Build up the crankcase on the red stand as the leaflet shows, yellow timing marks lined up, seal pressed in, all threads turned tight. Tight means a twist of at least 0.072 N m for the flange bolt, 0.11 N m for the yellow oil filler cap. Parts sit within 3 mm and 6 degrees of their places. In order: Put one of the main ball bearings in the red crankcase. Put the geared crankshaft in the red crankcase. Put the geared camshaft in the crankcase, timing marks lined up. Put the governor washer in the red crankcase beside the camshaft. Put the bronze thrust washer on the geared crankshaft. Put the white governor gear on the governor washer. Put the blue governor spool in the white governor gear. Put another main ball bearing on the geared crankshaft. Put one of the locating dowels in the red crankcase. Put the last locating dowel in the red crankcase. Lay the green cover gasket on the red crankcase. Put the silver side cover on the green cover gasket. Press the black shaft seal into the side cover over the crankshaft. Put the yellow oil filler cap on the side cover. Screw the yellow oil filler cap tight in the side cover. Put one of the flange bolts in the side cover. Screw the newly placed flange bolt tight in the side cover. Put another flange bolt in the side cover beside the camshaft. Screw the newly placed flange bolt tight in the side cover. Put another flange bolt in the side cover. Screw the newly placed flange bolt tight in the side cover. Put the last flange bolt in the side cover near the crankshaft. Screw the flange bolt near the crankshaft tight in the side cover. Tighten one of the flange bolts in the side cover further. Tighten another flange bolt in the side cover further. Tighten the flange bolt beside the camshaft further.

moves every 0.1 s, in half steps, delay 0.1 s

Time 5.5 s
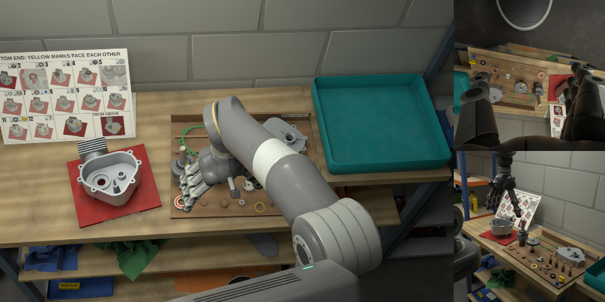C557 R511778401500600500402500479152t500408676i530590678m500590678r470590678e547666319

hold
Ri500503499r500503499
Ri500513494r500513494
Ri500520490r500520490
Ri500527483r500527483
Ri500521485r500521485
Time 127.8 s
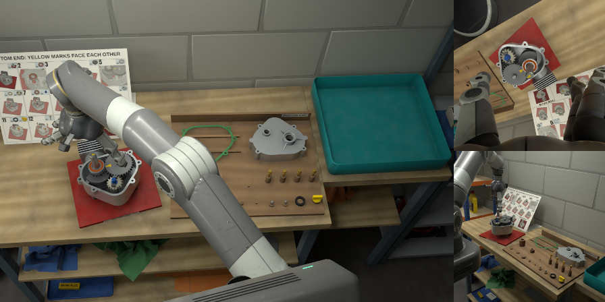C557 R425803443500600500407501538149t500413677i530622660m500585679r470625657e493711375

R549500495500502500500t500509499m500490499
R549500495t500508499m500489499
R549502495501502498500t500507500m500489500
R549502495500504500500t500506500m500488500
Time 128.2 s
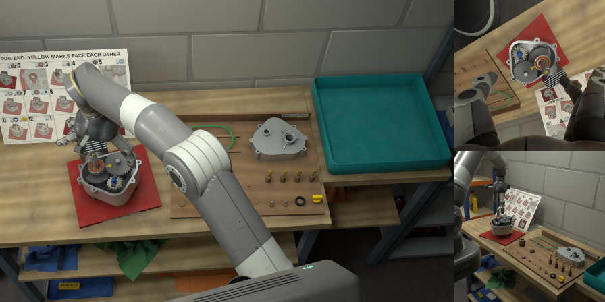C557 R435803442500600500408500539122t500424676i530621660m500570678r470625657e500703373

R551500495t500507500m500487500
R551500495498502499500t500508500m500488500
R549500495499504498500t500508499m500488500
R549502495t500509500m500488497
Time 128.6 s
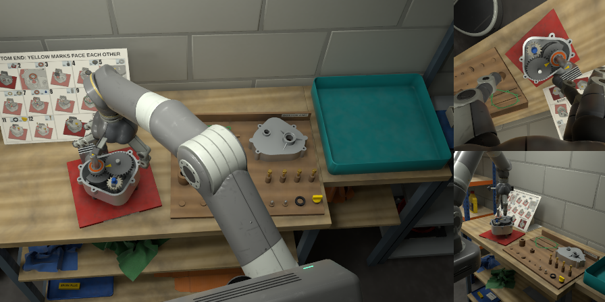C557 R447804441500600500409500541099t500432676i530621660m500555678r470625657e506697371

R549502495500502500500t500509500m500488492
R551500495500502500500t500510500m500487485
R551500495500502500500t500510500m500488486
R549502495500504500500t500510500m500489491
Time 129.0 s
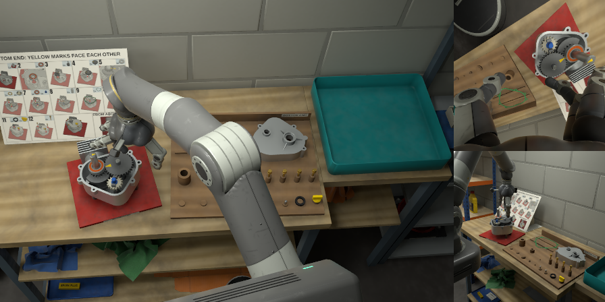C557 R457804440500600500410500543071t500442676i530621660m500537666r470625657e512692369

R549500495t500510495m500490496
R551500495499502498500t500512490m500490499
R551502495499502498500t500512485m500489500
R549502497500502500500t500513486m500495500
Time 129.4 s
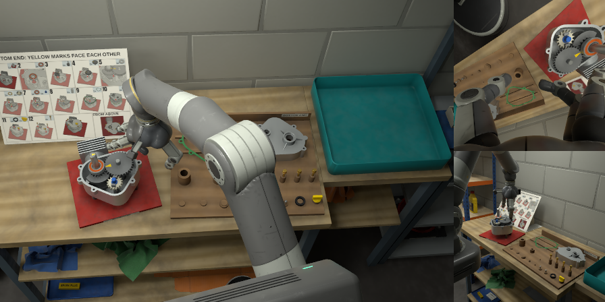C557 R469804439501600500411501545044t500457670i530621660m500524660r470625657e518688367

R549500495500504500500t500510491m500495500
R549500495t500507496
R549502495500502500500t500505500
R549502495500502500500t500505501
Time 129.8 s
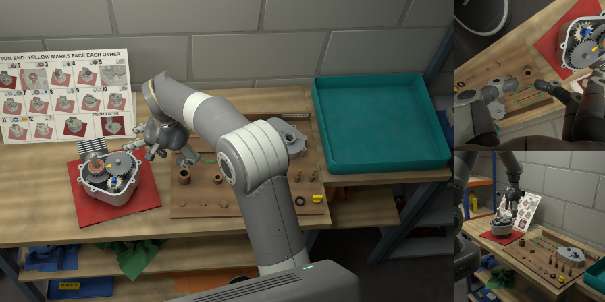C557 R480805438500600500411500547026t500469657i530621660m500518660r470625657e523684365

R551500495500502500500t500507501
R549500495500504500500t500506500
R549500495t500506500
R549502495t500505500
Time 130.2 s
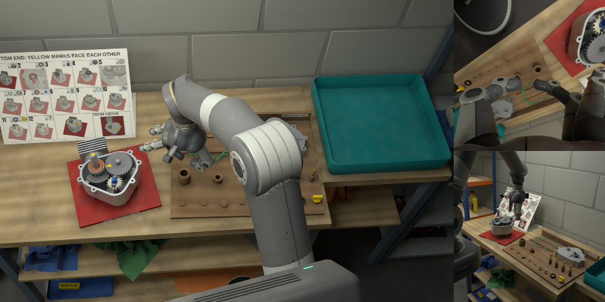C557 R491805437500600500413500549019t500476658i530621660m500518660r470625657e528681362

R549500497498502499500t500502498m500496498r500499501
R551500495498504499500t500502500m500500499r500500499
R551502495i500504496m500501500r500500499
R549502495501502498500t500501500r500501499
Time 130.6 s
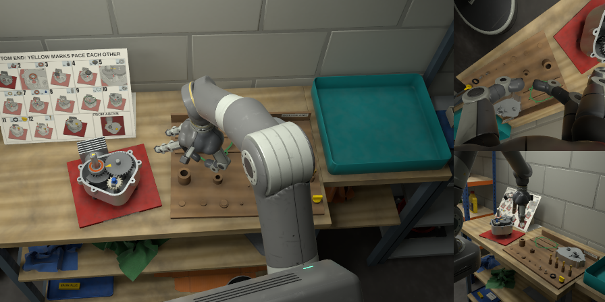C557 R502805436500600499413500550014t500479658i530621660m500516659r470624658e532679361

R549500495501504498500
R549502495i500505496
R549502495500502500500
R549500495500502500500i500503497
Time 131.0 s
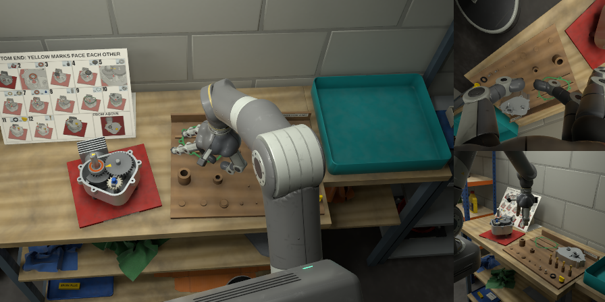C557 R513806435501600500414501552015t500480658i530624658m500518660r470625656e536677359

R549500495500502500500
R551502495500502500500
R551502497500504500500
R549500495
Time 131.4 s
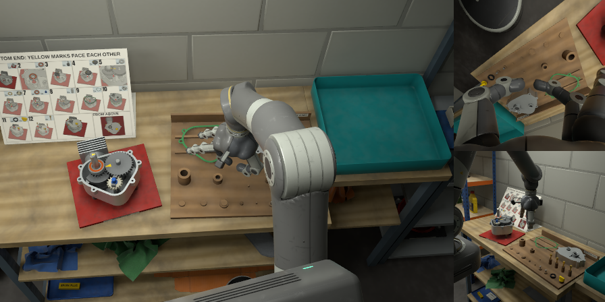C557 R524806434500600500415500553015t500480658i530625656m500518660r470625656e540676357

R549500495500502500500
R549502495
R549504495499504498500
R549506497
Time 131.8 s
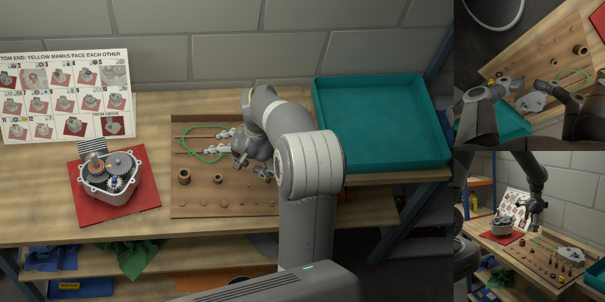C557 R535806433500600500416500555015t500480658i530625656m500518660r470625656e544675356

R549510497500502500500
R547516496
R543524495500502500500
R535532495
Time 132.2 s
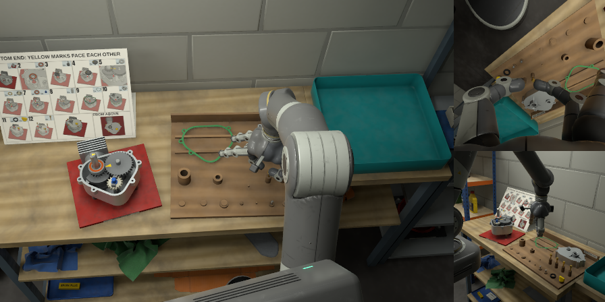C557 R545809432500600500417500556015t500480658i530625656m500518660r470625656e547676357

R528538497500502500500
R523544500e499514527
R515546498
R507548498
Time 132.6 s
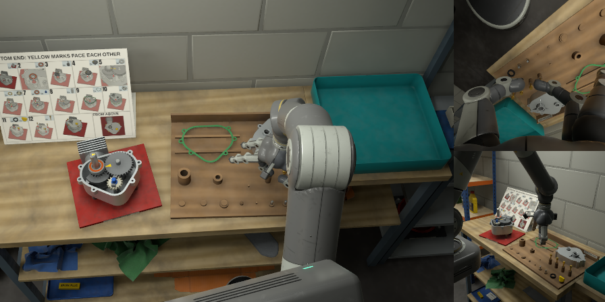C557 R551818431500600499418500557015t500480658i530625656m500518660r470625656e547679363

R504548499
R502550501
R500550500
R500548500
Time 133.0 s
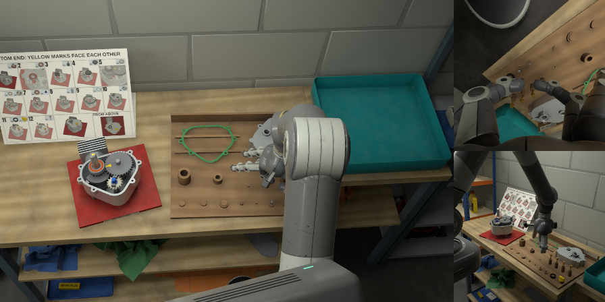C557 R552829431500600499418500557015t500480658i530625656m500518660r470625656e548684371

R500548500
R500548500
R500548500
R500544500
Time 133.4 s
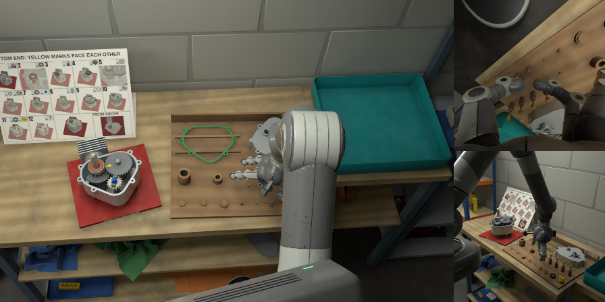C557 R552840431500600499418501557015t500480658i530625656m500518660r470625656e548690378

R501536498
R501524498
hold
hold
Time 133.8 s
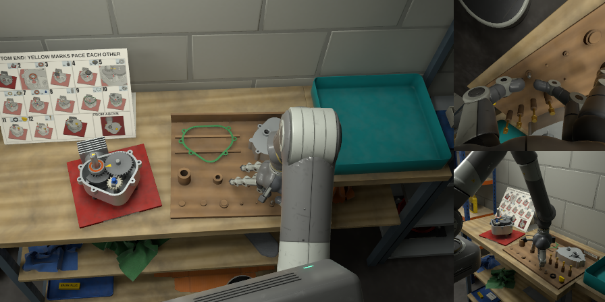C557 R552847431500600499418500557015t500480658i530625656m500518660r470625656e548693382

R500498500
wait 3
R500500500
hold
hold
R499512502
